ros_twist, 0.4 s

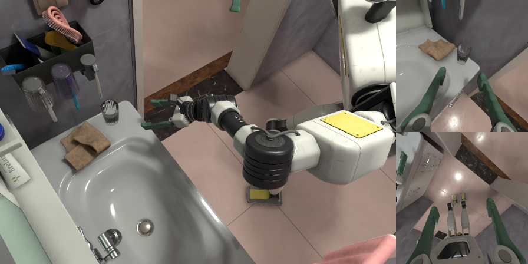R 506 -136 425, -7 0 -100, 0 -100 0, 124. L 722 198 131, 80 -12 -59, -14 -99 1, 84. Camera 623 784 1138, -7 -48 -88, -98 -12 14

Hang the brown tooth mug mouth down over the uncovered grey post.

right_twist: {linear: {x: 0.000, y: 0.000, z: 0.000}, angular: {x: 0.00, y: 0.00, z: 0.00}}
right_gripper: {position: 0.124}
left_twist: {linear: {x: 0.094, y: -0.019, z: -0.094}, angular: {x: 0.00, y: -0.18, z: 0.07}}
left_gripper: {position: 0.084}
